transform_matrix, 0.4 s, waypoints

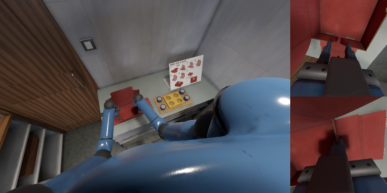R 538 -113 39, 26 0 -97, 0 -100 0, 2. L 506 95 81, 17 0 -99, -99 -2 -17, 42. Base. Camera 90 -24 897, 51 -19 -84, -35 -94 0
right matrix: 0.965 0.003 0.261 0.538 0.002 -1.000 0.003 -0.113 0.261 -0.002 -0.965 0.039; gripper: 0.002
left matrix: 0.017 -0.985 0.169 0.506 -1.000 -0.016 0.004 0.095 -0.001 -0.169 -0.986 0.081; gripper: 0.042
base: 0.000 0.000 0.000

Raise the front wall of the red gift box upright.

right matrix: 0.974 0.015 0.226 0.532 0.015 -1.000 0.004 -0.114 0.226 -0.001 -0.974 0.018; gripper: 0.000
left matrix: 0.016 -0.993 0.120 0.521 -1.000 -0.015 0.005 0.094 -0.003 -0.120 -0.993 0.055
